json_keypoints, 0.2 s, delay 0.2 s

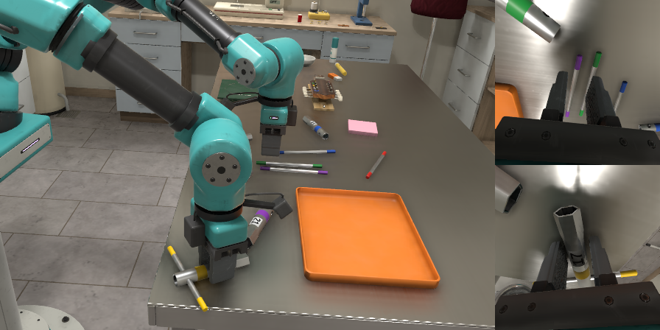R 742 -330 17, 0 -1 -100, 59 -81 1, 30. L 785 26 59, 0 0 -100, -10 99 0, 26. Camera 847 -890 497, -10 88 -47, 99 15 6
{"right": {"points": [742.1, -329.4, 136.8, 727.2, -309.9, 16.6, 756.9, -350.7, 16.9]}, "left": {"points": [785.1, 26.2, 178.7, 782.9, 49.2, 58.8, 787.6, 3.4, 58.7]}}

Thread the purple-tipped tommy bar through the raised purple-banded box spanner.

{"right": {"points": [743.0, -327.8, 177.8, 728.6, -305.7, 57.6, 757.4, -351.9, 58.0]}}
